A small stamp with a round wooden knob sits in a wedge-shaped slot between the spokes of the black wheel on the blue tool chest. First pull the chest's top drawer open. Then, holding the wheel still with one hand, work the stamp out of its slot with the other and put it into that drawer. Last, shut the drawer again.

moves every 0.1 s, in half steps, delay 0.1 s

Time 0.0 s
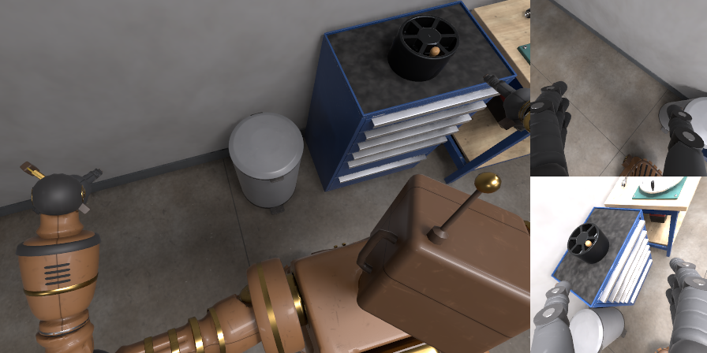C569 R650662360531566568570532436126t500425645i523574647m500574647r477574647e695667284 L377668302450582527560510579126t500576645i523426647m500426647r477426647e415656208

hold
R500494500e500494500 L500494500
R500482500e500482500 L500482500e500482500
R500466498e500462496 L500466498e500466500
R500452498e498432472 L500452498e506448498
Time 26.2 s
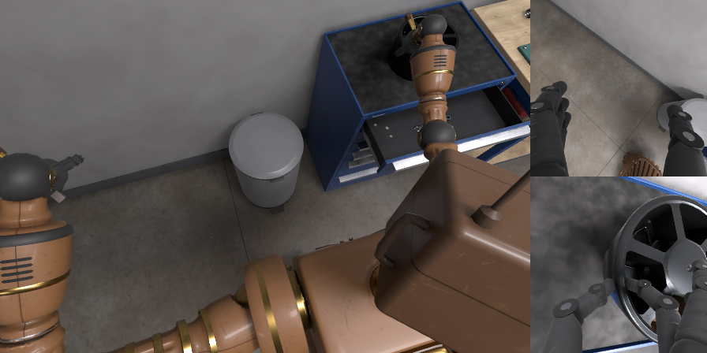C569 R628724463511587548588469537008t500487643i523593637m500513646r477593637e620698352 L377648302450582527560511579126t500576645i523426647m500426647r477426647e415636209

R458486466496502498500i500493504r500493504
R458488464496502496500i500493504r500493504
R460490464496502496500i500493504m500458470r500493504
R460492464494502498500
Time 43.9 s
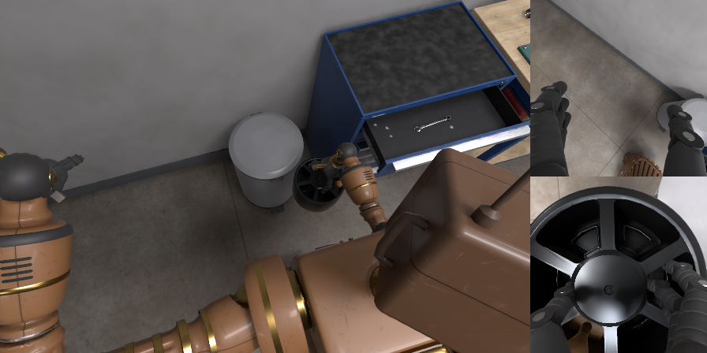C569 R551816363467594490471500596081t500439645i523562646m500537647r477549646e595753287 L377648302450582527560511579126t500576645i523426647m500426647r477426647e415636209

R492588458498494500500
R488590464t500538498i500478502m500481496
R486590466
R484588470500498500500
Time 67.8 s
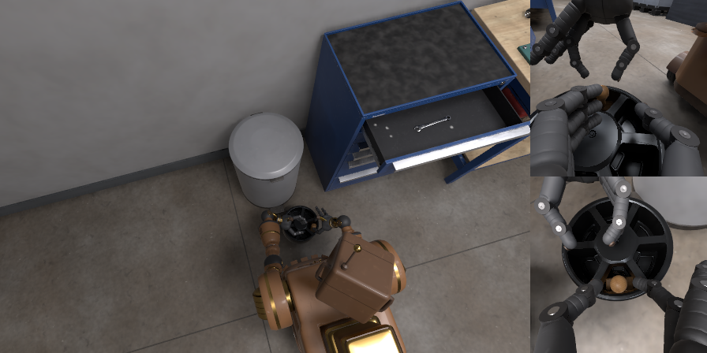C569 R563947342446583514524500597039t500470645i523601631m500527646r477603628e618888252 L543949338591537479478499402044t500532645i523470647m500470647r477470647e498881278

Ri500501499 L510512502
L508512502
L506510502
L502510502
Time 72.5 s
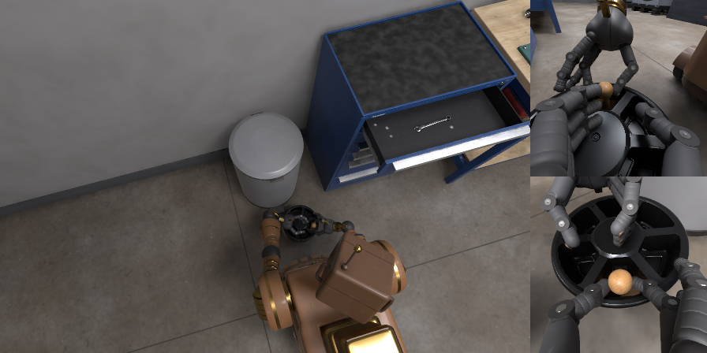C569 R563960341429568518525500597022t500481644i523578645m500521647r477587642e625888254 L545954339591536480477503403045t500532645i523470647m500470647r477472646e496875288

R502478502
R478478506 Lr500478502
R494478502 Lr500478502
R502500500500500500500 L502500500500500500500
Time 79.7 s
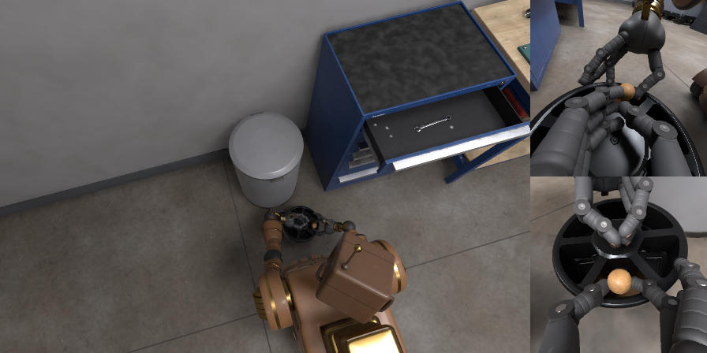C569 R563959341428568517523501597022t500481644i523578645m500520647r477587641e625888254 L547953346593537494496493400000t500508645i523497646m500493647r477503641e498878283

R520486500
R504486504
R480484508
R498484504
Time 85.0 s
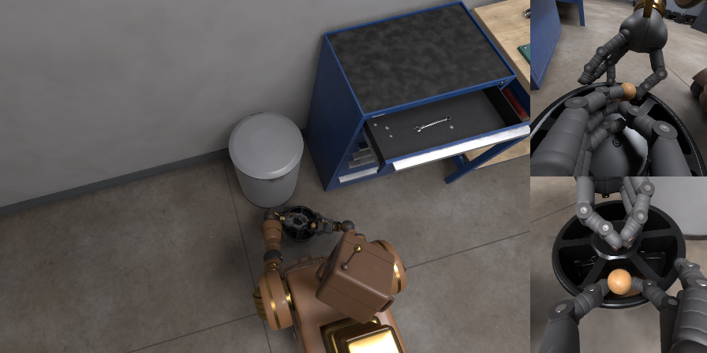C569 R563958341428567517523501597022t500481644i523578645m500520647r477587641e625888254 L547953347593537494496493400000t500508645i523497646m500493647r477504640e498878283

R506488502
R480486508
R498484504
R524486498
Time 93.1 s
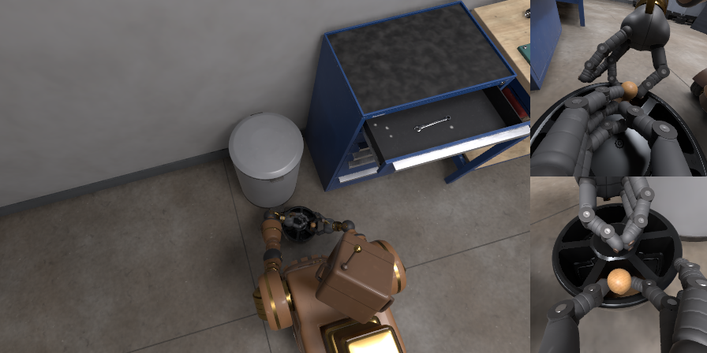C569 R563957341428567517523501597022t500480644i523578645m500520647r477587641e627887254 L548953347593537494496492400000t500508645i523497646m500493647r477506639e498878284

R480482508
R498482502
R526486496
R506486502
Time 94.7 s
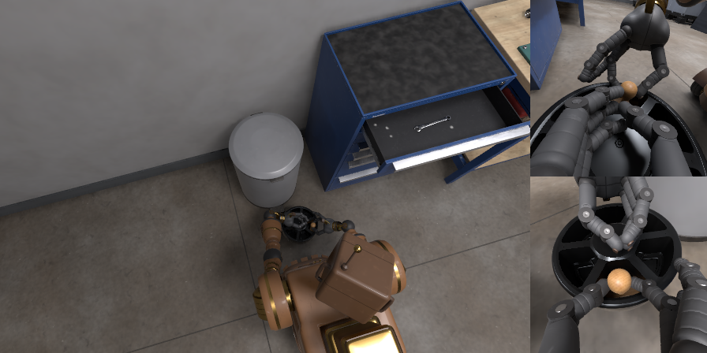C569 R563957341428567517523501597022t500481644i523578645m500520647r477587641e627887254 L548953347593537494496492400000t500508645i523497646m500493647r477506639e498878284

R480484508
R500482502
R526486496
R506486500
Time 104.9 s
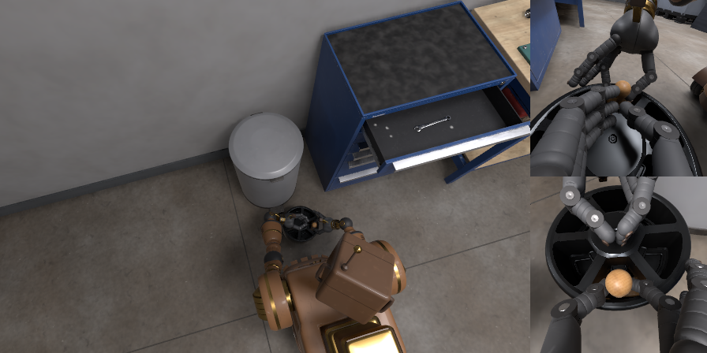C569 R563961342434574512517500598015t500484644i523586641m500516646r477590640e623889258 L547954345593537494496494400000t500510645i523492647m500492646r477491647e498879281

R502486502502500514500
R502482502502500514500i500496502m500457471r500498501 Lr500469507
R514482500i500497501r500499501
R520482498 Lr500470507
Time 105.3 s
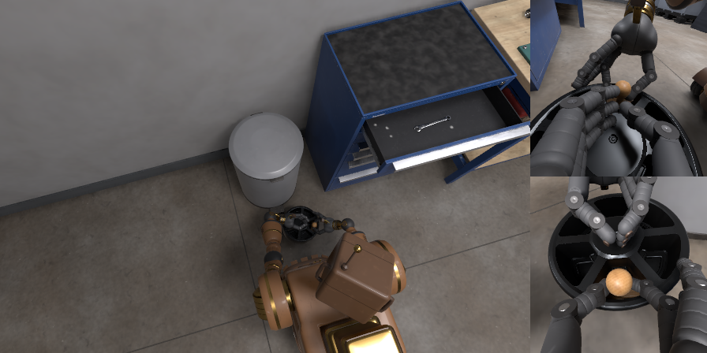C569 R564961342428568513518500598015t500484644i523580644m500517646r477587641e626888258 L548954345593536494496494400000t500510645i523492647m500492646r477491647e499879281

R494482500i500498501r500499501
R470482504r500500499
R490482502 Lr500473505
R518482500
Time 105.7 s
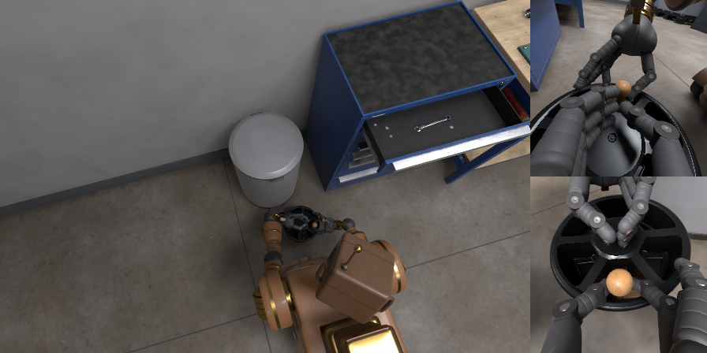C569 R563961342428568513518500598015t500485644i523578645m500517646r477586642e625888258 L547953346593536495496494400000t500510645i523492647m500492646r477490648e498879281

R502482502 Lr500473505
R474482506 Lr500475505
R492482502 Lr500476505
R520482500
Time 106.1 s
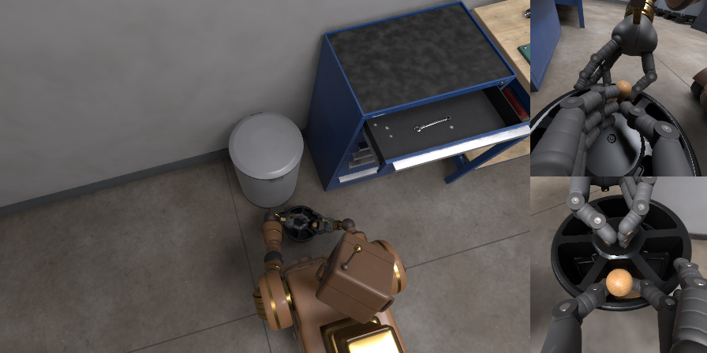C569 R563961342428568513518500598015t500484644i523577646m500517646r477583644e625888258 L547953346593537495497495400000t500510645i523492647m500492646r477490647e498879282

R502482502 Lr500476505
R474482506 Lr500478505
R492482504
R520482500 Lr500478505
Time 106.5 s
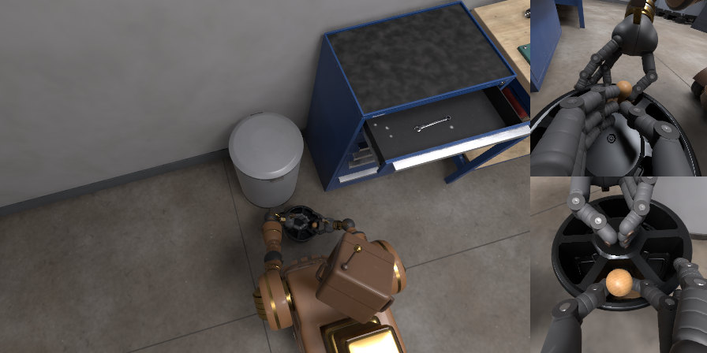C569 R563961342428568513518501598015t500484645i523577646m500517646r477583644e625888258 L547953346593537495497495400000t500510645i523492647m500492646r477490647e498879282

R502482502 Lr500479505
R474482506
R494482504 Lr500481505
R522482500 Lr500481505
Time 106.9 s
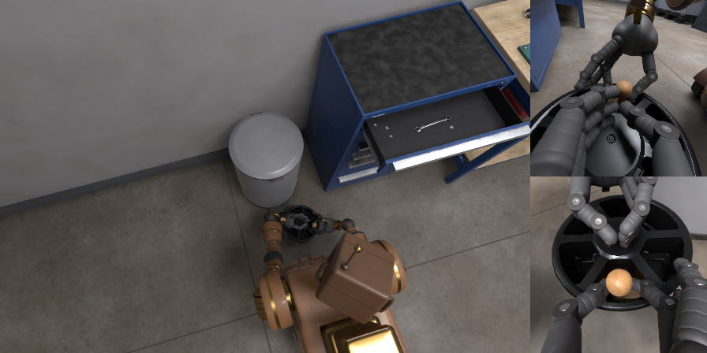C569 R563961342428568513518501598015t500484645i523577646m500517646r477583644e625888258 L547953346593537495497495400000t500510645i523492647m500492646r477490647e498879282

R502482502
R474482506 Lr500483504
R494482504
R522482502502498504500 Lr500483505
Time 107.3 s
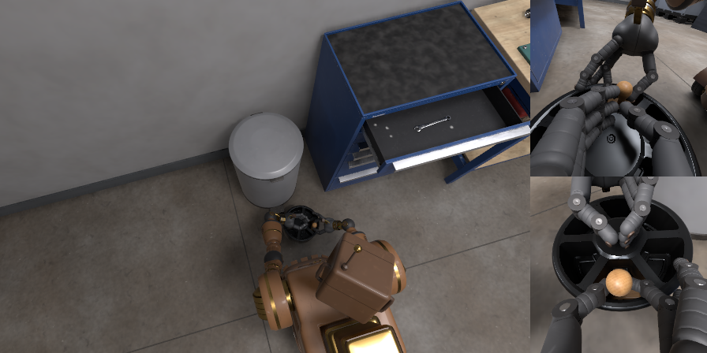C569 R563961342428568513518501598015t500484645i523577646m500517646r477583644e625888258 L547954346593536495497495400000t500510645i523492647m500492646r477490647e498879282

R502482504
R474482506 Lr500485505
R494482504 Lr500486505
R522482500
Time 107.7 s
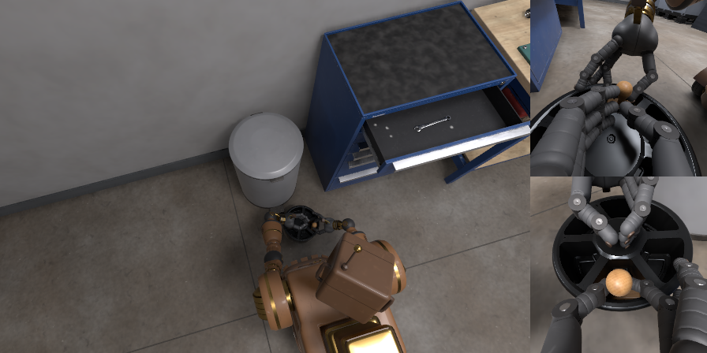C569 R563961342428568512517501598015t500484645i523577646m500517646r477583644e625888258 L547954346593537495497495400000t500510645i523492647m500492646r477490647e498879282

R502482504 Lr500486505
R474482506
R492482504 Lr500487504
R520482502
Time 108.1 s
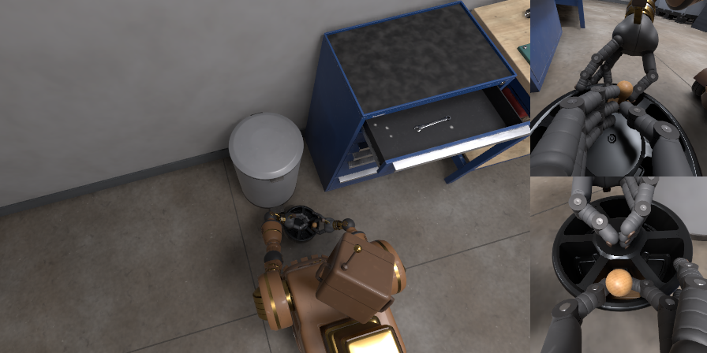C569 R563961342428568512517501599015t500484645i523577646m500516646r477583644e625888258 L547954346593537495497495400000t500510645i523492647m500492646r477491647e498879282

R502482504 Lr500487505
R476482506
R494482504 Lr500488504
R520482502
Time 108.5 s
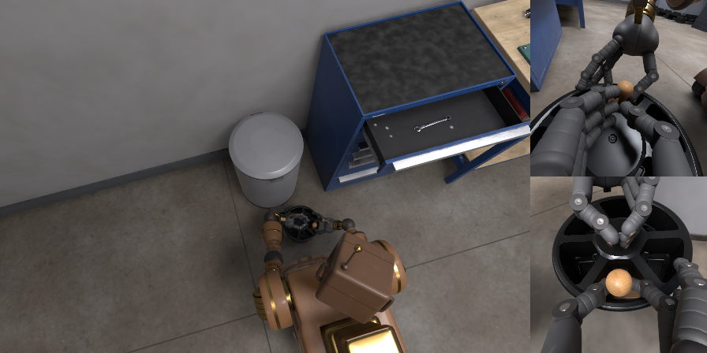C569 R563961342428568512517501599015t500484645i523577646m500516646r477583644e625888258 L547954346593537495497495400000t500510645i523492647m500492646r477492647e498879282

R502482504
R476482508
R494482506 Lr500488504
R520482502
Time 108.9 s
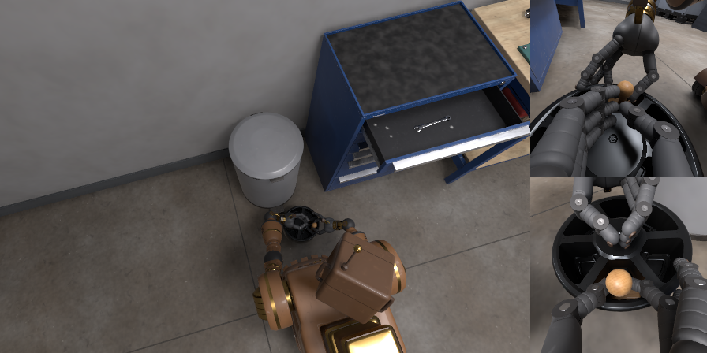C569 R563961342428568512517501599015t500484645i523577646m500516646r477583644e625888258 L547954346593537495497495400000t500510645i523492647m500492646r477492647e498879282

R502482504
R474482506 Lr500488503
R494482504
R522482502 Lr500488504
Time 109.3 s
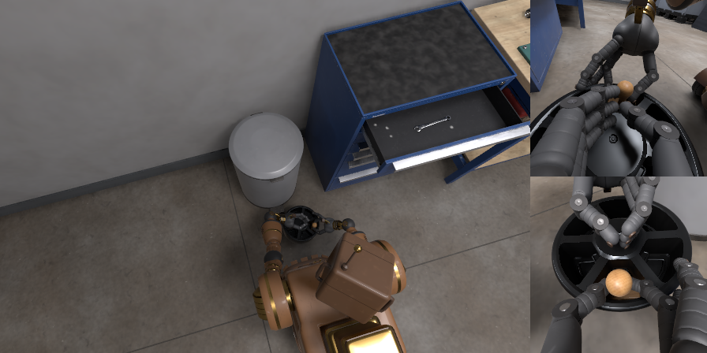C569 R562961342427568512517501599015t500484645i523577646m500516646r477583644e625888258 L547954346593537495497495400000t500510645i523492647m500492646r477492646e498879282

R502484504
R474482508
R494482504
R522482502
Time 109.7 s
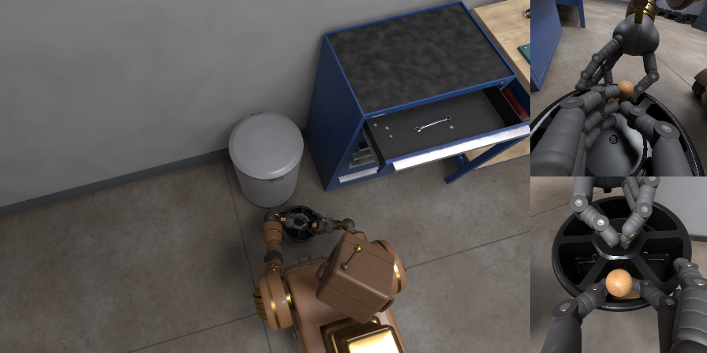C569 R562961342427568512517501599015t500484645i523577646m500516646r477583644e625888258 L547954346593537495497495400000t500510645i523492647m500492646r477492646e498879282

R504484504
R476482508
R494482504
R522482502 Lr500489505
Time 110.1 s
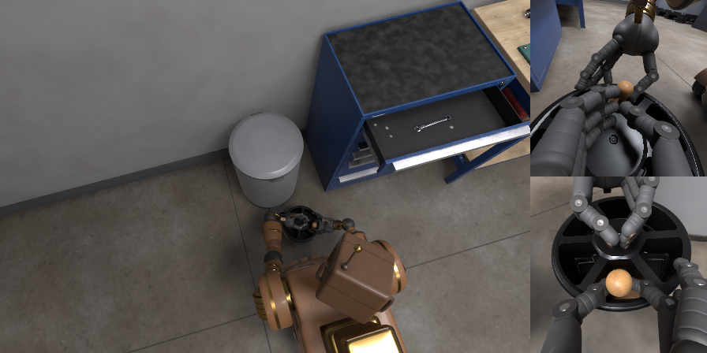C569 R562961342427568512517501599015t500484645i523577646m500516646r477583644e625888258 L547954346593537495497495400000t500510645i523492647m500492646r477492646e498879282

R504484504
R476484506
R494482504
R522482502
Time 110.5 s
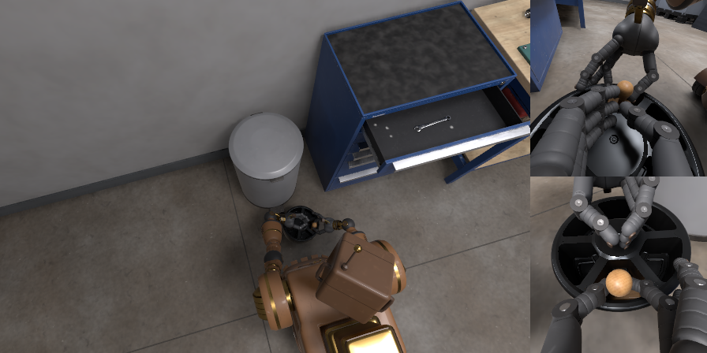C569 R562961342427568512517500599015t500484645i523577646m500517646r477583644e625888258 L547954346593537495497495400000t500510645i523492647m500492646r477493646e498879282

R502484504
R474484506
R494482504
R522482502
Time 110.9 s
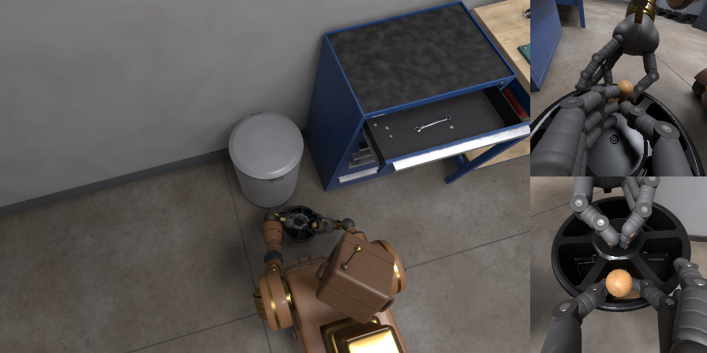C569 R562961342427568512517500599015t500484645i523577646m500517646r477583644e625888258 L547954346593537495497495400000t500510645i523492647m500492646r477493646e498879282

R504484504
R476484506
R494482504
R524482500
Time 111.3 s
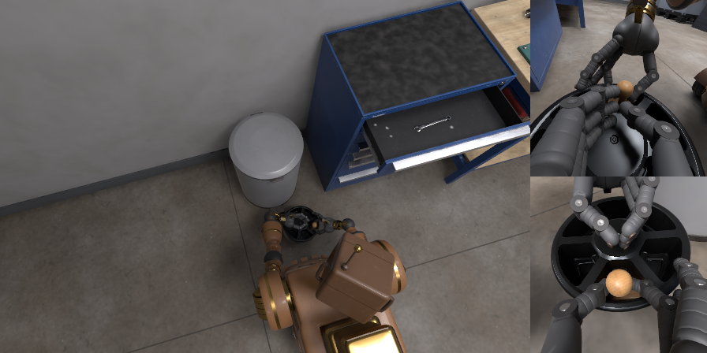C569 R562961342427568512517500599015t500484645i523577646m500517646r477583644e625888258 L547954346593537495497495400000t500510645i523492647m500492646r477493646e498879282

R516484502 Lr500488504
R496484504
R490484504
hold
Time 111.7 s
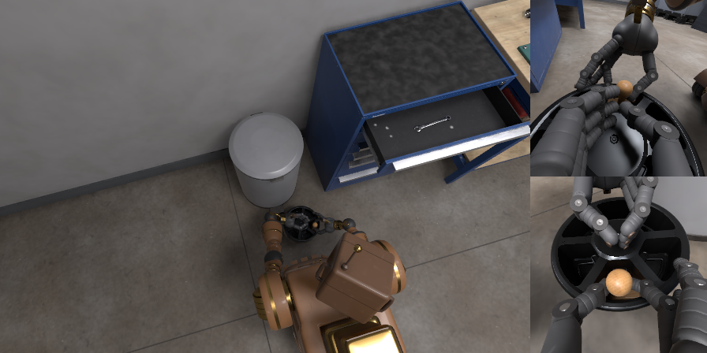C569 R564960342427567512517500599015t500484645i523577646m500517646r477583644e626888258 L548953346593536495497495400000t500510645i523492647m500492646r477492647e498879282

hold
Lr500489504
R500484504
R512484500
R520484500
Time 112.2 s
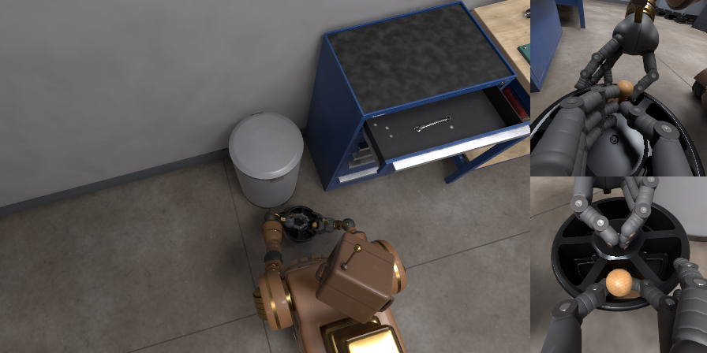C569 R564960342427567513517500599015t500484645i523577646m500517647r477583644e626888258 L548953346593536495497495400000t500510645i523492647m500492646r477492647e498879282

R496484502
R472484506 Lr500490503
R496484504
R526484500
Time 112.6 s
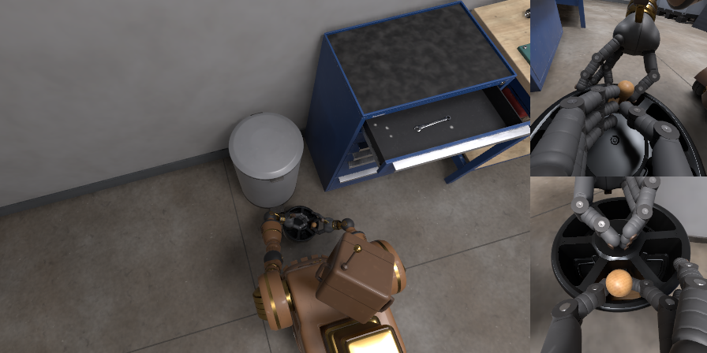C569 R563960342427567512517500599015t500484645i523577646m500517646r477583644e625888258 L547953346593536495497495400000t500510645i523492647m500492646r477492646e498879282

R506486502
R476484506
R496482502
R526484498
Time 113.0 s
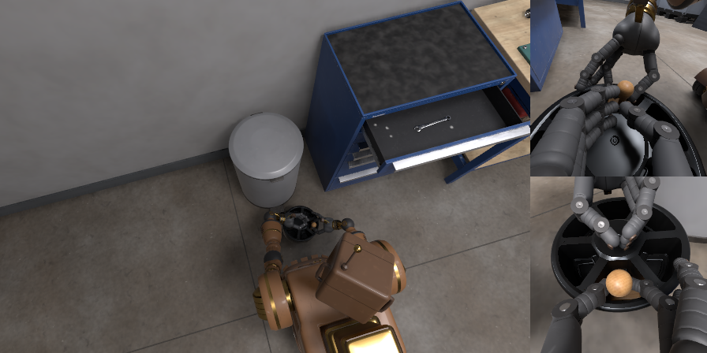C569 R563960342427567512517500599015t500484645i523577646m500517646r477583644e625888258 L547953346593536495497495400000t500510645i523492647m500492646r477492646e498879282

R506486502 Lr500489505
R476484506
R496482502
R526484500 Lr500489505
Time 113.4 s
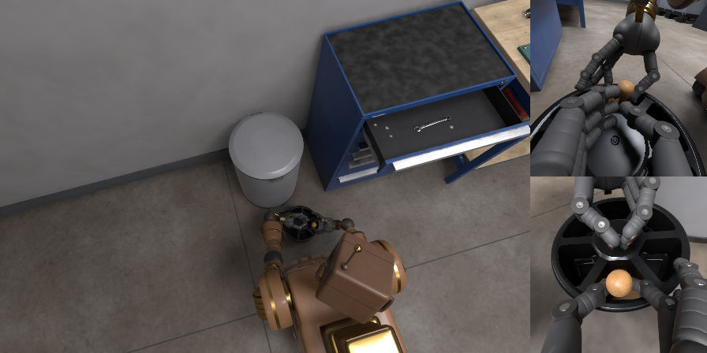C569 R563960342427567512517500599015t500484645i523577646m500517646r477583644e625888258 L547953346593537495497495400000t500510645i523492647m500492646r477493646e498879282

R506486502
R476484506 L494518492
R496482502
R526484500
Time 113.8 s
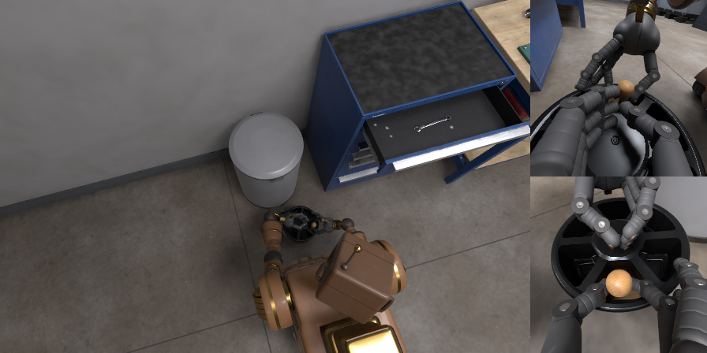C569 R563960342427567512517500599015t500484645i523577646m500517646r477583644e625888258 L547953346593536495497495400000t500510645i523492647m500492646r477493646e498879282

R506486502 Lr500488505
R476482506
R496482502
R526484500
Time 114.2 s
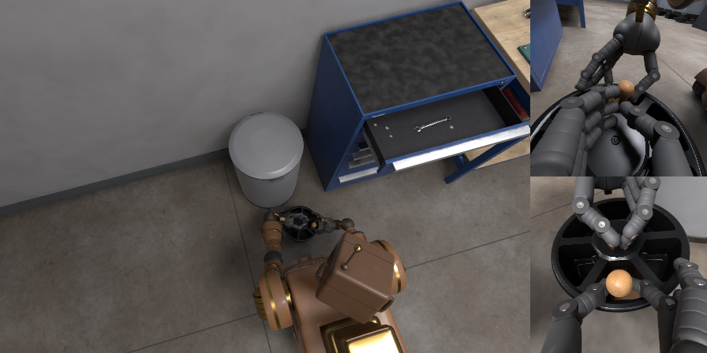C569 R563960342427567512517500599015t500484645i523577646m500517646r477583644e625888258 L547953346593536495497495400000t500510645i523492647m500492646r477493646e498879282

R506486502 Lr500487505
R476482506
R496482502
R526484500
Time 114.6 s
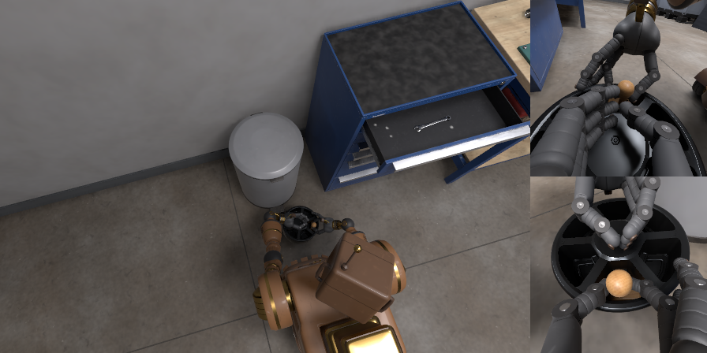C569 R563960342427567512517500599015t500484645i523577646m500517647r477583644e625888258 L547953346593536495497495400000t500510645i523492647m500492646r477493646e498879282

R506486502
R476482506
R496482502
R526484500
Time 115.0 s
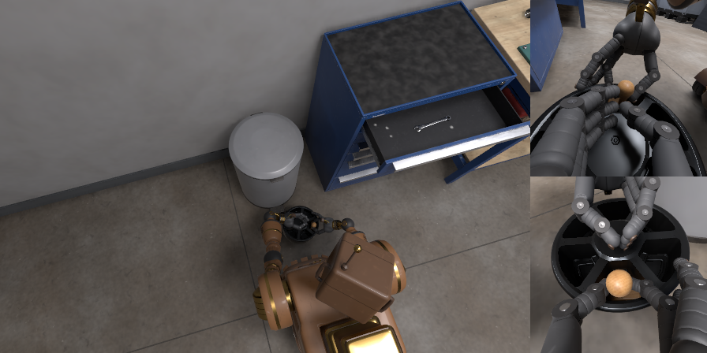C569 R563960342427567512517500599015t500484645i523577646m500517647r477583644e625888258 L547953346593536495497495400000t500510645i523492647m500492646r477493646e498879282

R506486502 Lr500486505
R476482506
R496482502
R526484500
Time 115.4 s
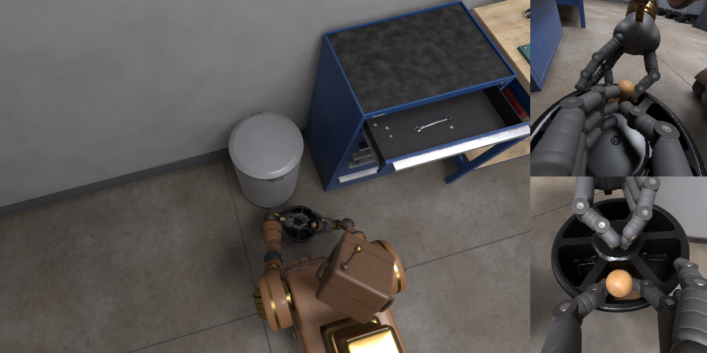C569 R563960342427567512517500599015t500484645i523577646m500517647r477583644e625888258 L547953346593536495497495400000t500510645i523492647m500492646r477493646e498879282

R506486502
R476482506
R498482502
R528484498
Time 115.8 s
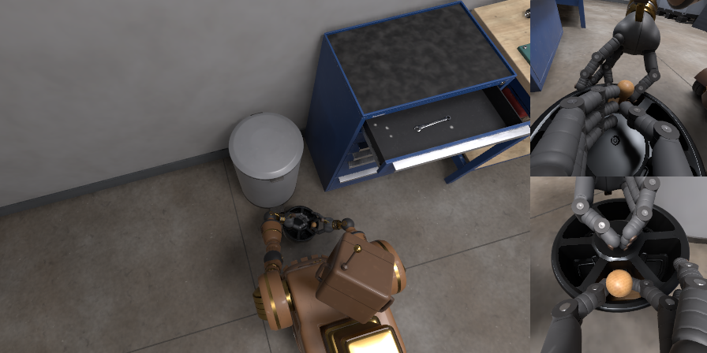C569 R563960342427567513517500599015t500484645i523577646m500517647r477583644e625888258 L547953346593536495497495400000t500510645i523492647m500492646r477493646e498879282

R506486502
R476482506 Lr500487505
R496482502
R526484498
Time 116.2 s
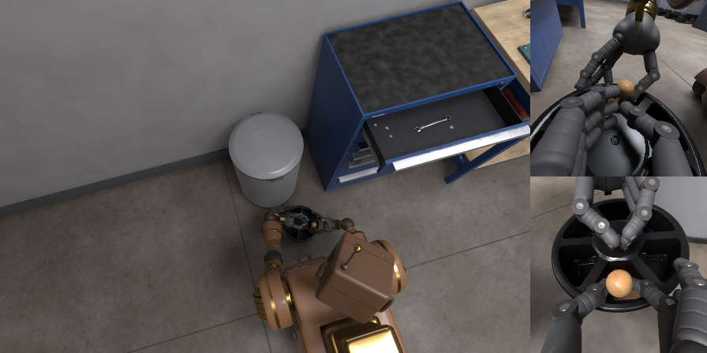C569 R563960342427567513517500599015t500484645i523577646m500517647r477583644e625888258 L547953346593536495497495400000t500510645i523492647m500492646r477493646e498879282

R506486502
R476482506
R496482502
R526484498
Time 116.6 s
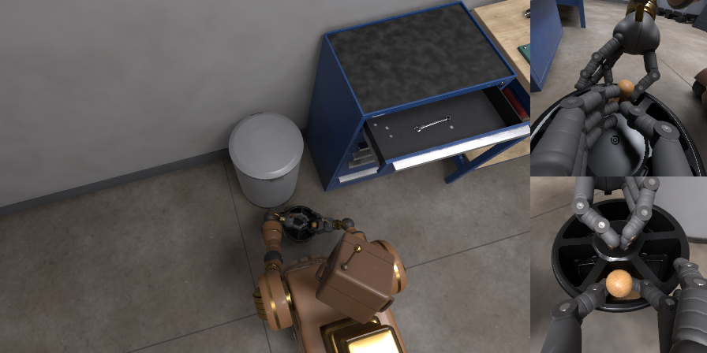C569 R563960342427567513517500599015t500484645i523577646m500517647r477583644e625888258 L547953346593536495497495400000t500510645i523492647m500492646r477493646e498879282

R506484502
R476482506
R498482502
R526484498
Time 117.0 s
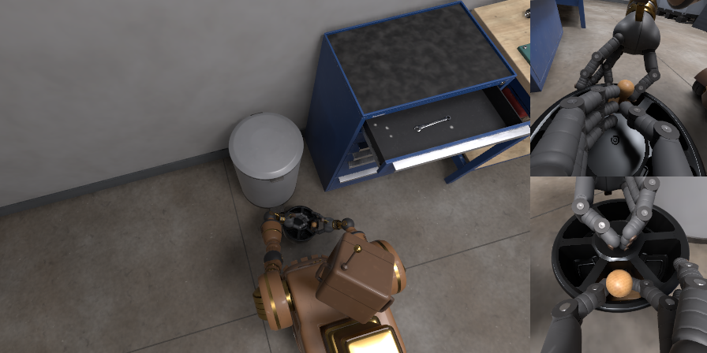C569 R563959342427567513517500599015t500484645i523577646m500517647r477583644e625888258 L547953346593536495497495400000t500510645i523492647m500492646r477493646e498879282

R506484502 Lr500485505
R476482506
R498482502 Lr500486504
R526484498
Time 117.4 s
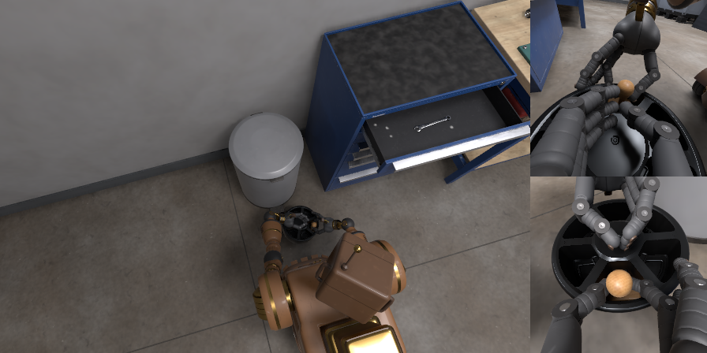C569 R563959342427567513517500599015t500484645i523577646m500517647r477583644e625888258 L547953346593536495497495400000t500510645i523492647m500492646r477493646e498879282

R506486500 Lr500485505
R476484504
R498482502
R528484500
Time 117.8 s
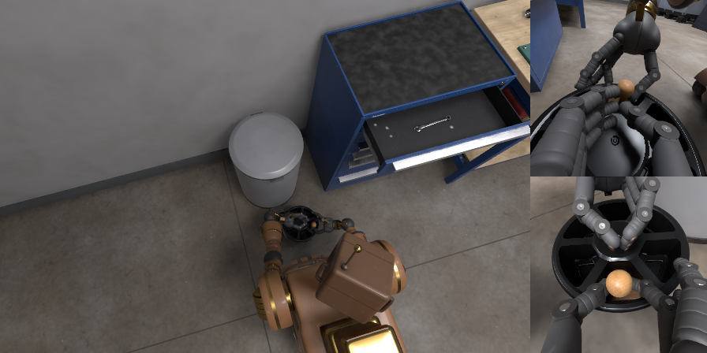C569 R563959342427567513517500599015t500484645i523577646m500517647r477583644e625888258 L547953346593536495497495400000t500510645i523492647m500492646r477492646e498879282

R508484502
R476482504
R496482502
R528484498
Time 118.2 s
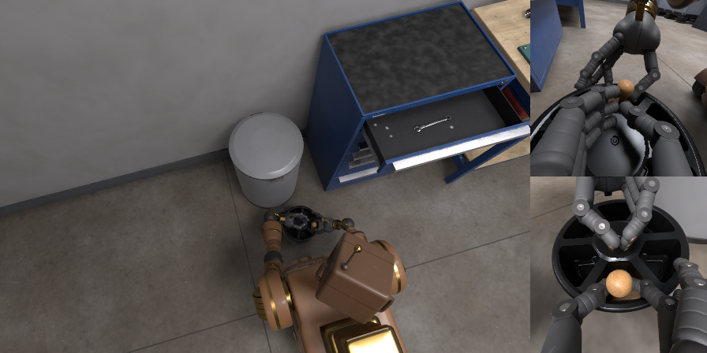C569 R563959342427567513517500599015t500484645i523577646m500517647r477583644e625888258 L547953346593536495497495400000t500510645i523492647m500492646r477492646e498879282

R508486500
R476484504
R498482502 Lr500487505
R528484498
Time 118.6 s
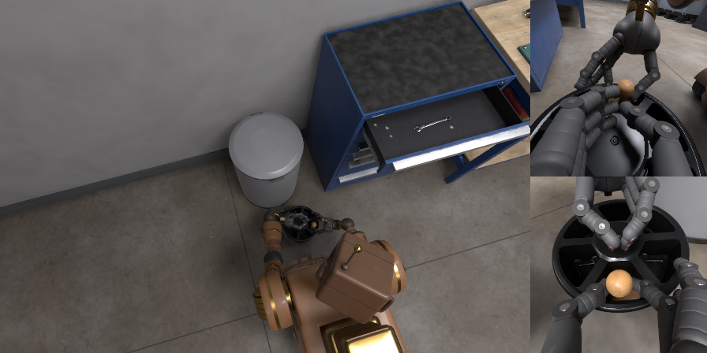C569 R563959342427567513517500599015t500484645i523577646m500517647r477583644e625888258 L547953346593536495497495400000t500510645i523492647m500492646r477492646e498879282

R506486500
R482468504 Lr500487505
R502466502
R532476498
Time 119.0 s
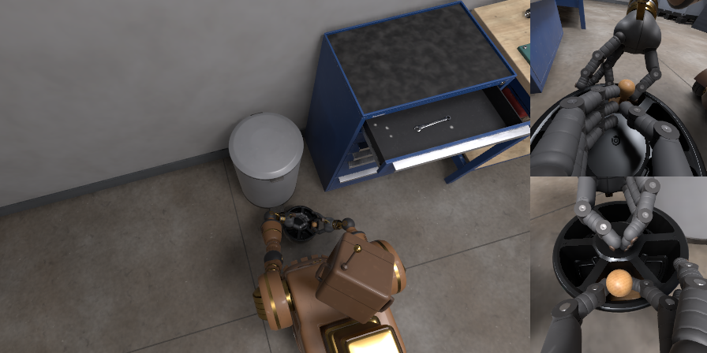C569 R563958342427567512517500599016t500484645i523577646m500517647r477583644e626888257 L547952347593536495497496400000t500510645i523492647m500492646r477494646e498879282

R524480498 Lr500483506
R500478500
R494478502
hold
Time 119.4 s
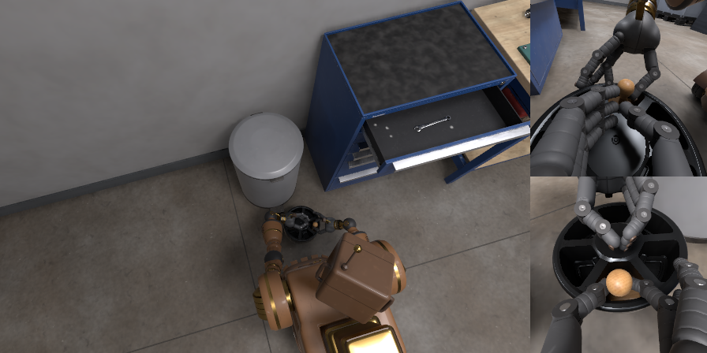C569 R564958342427567512517500599015t500484645i523577646m500517647r477583644e627888257 L548952346594535495496495400000t500510645i523492647m500492646r477494646e499879282

Lr500483506
Lr500482506
R506484500500500500500 L500500500500500500500
Lr500481506
R506488496
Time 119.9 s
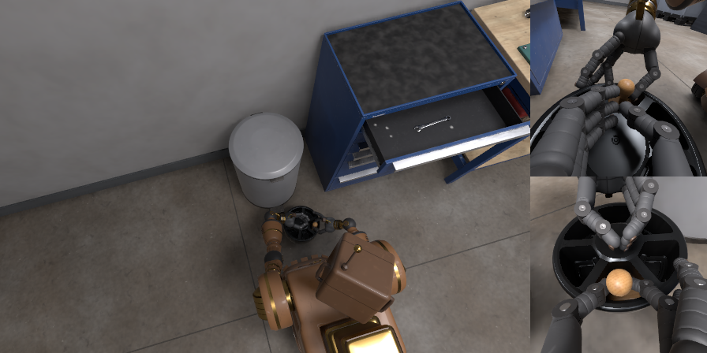C569 R564957342427567513517500598015t500485644i523577646m500517647r477583644e627888257 L548951347594534495496496400000t500510645i523492647m500492646r477492647e499879281

hold
hold
R508502494 L500514496498500506500
R514508494500498502500 L498522492496498510500r500483504
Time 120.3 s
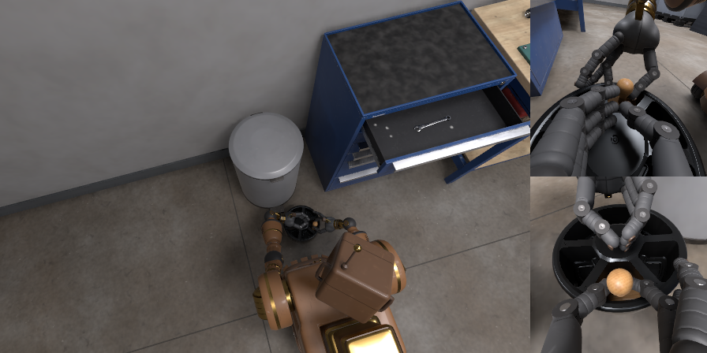C569 R564957342427567513517500598015t500485644i523577646m500517647r477583644e627888257 L549951346593535494496495400000t500510645i523492647m500492646r477491648e499879281

R524506492 L494528492
R526500492 L490528490
R498492498 L488524492r500487503
R476488502 Lr500489503
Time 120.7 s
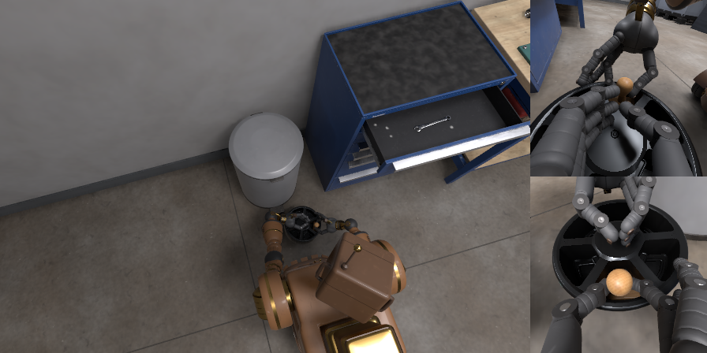C569 R566960341427567512517500599015t500484645i523577646m500517647r477583644e628888257 L549953346593536495497494400000t500510645i523492647m500492646r477488648e499879282

R498486500
R528488496 Lr500489504
R508488500 L500520490
R480486502 Lr500491503
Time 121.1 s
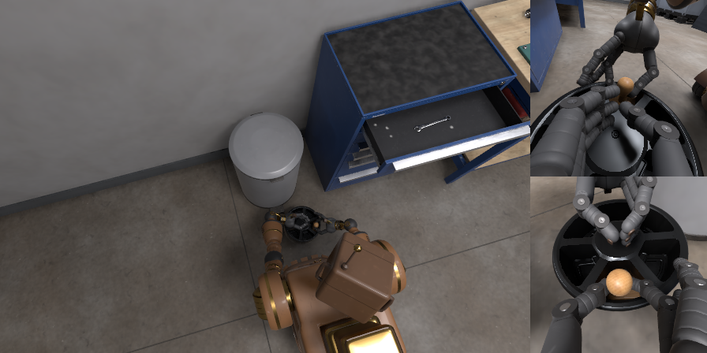C569 R566960341427567512517500599015t500484645i523577646m500517647r477583644e628888257 L548953346593536495497495400000t500510645i523492647m500492646r477489647e499879282

R500484500 Lr500491503
R528488498 Lr500491504
R508488500
R480486502 Lr500492503
